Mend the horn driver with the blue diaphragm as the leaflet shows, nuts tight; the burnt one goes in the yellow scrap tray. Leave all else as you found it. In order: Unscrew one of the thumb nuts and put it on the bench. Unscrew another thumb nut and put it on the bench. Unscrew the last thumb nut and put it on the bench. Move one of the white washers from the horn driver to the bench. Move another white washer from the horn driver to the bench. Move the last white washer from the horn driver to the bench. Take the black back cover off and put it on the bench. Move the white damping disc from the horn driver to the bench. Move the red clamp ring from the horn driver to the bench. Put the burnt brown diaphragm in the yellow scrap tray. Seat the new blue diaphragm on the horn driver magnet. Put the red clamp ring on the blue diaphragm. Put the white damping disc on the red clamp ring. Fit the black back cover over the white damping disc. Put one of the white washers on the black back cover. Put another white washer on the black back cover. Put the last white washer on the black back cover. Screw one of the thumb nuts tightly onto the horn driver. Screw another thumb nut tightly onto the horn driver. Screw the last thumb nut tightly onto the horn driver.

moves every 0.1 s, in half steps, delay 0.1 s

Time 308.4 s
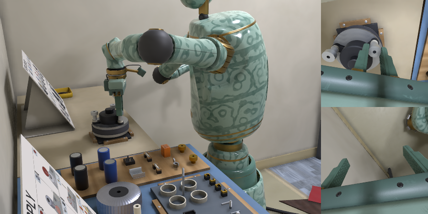C519 R564650722501600500500500400110e502609687 L465606534499600499480499402023e500540472

L502500500500614498500
L502498500500616498500
L502498500500616498500
L502498500502616500500
L502498500502616500500
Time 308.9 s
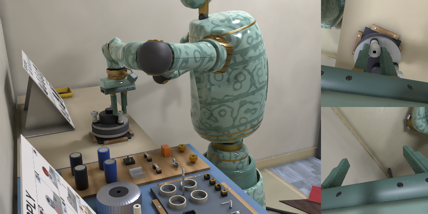C519 R564650722501600500500500400110e502609687 L465606534499600499405499469023e499546471

L502498500500616498500
L502498500500614498500
L502498500500614500500e500516498
L502498500500616500500
L502498500500616498500
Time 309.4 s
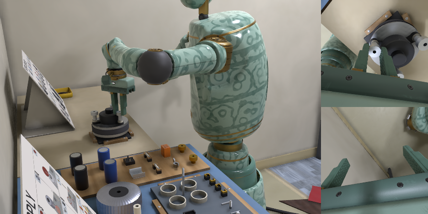C519 R564650722501600500500500400110e502609687 L465606534499600499426500568023e499552470

L502498500500616498500
L502498500500616498500
L502498500500616500500
L502498500500616500500
L502498500500614498500
